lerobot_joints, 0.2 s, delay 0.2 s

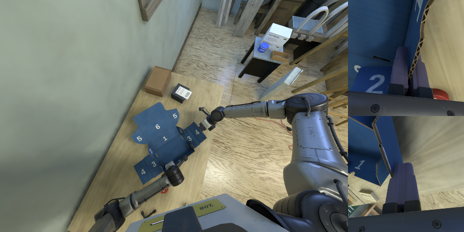R joints 65 53 -118 99 106 -34 6, 363 -239 115, -18 50 -85, 29 -80 -53, 0. L joints 2 17 -74 107 -6 -93 5, 182 10 52, 20 7 -98, -92 -33 -21, 2. Torso joints 512. Base. Camera 214 -14 875, 35 -9 -93, -25 -97 0
{"right_j1.pos": 65.1, "right_j2.pos": 52.7, "right_j3.pos": -117.9, "right_j4.pos": 98.8, "right_j5.pos": 105.8, "right_j6.pos": -33.5, "right_j7.pos": 6.4, "right_grip.pos": 0, "left_j1.pos": 1.9, "left_j2.pos": 16.6, "left_j3.pos": -74.4, "left_j4.pos": 107.1, "left_j5.pos": -5.8, "left_j6.pos": -92.6, "left_j7.pos": 4.5, "left_grip.pos": 3, "t1.pos": 511.8, "forward.pos": 0.0, "left.pos": 0.0, "turn_left.pos": 0.0}

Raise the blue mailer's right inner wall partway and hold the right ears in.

{"right_j1.pos": 70.7, "right_j2.pos": 47.9, "right_j3.pos": -122.4, "right_j4.pos": 110.8, "right_j5.pos": 88.8, "right_j6.pos": -30.1, "right_j7.pos": 32.6, "right_grip.pos": 0, "left_j1.pos": 1.9, "left_j2.pos": 16.6, "left_j3.pos": -74.3, "left_j4.pos": 107.1, "left_j5.pos": -5.6, "left_j6.pos": -92.6, "left_j7.pos": 4.5, "left_grip.pos": 0, "t1.pos": 511.5, "forward.pos": 0.0, "left.pos": 0.0, "turn_left.pos": 0.0}
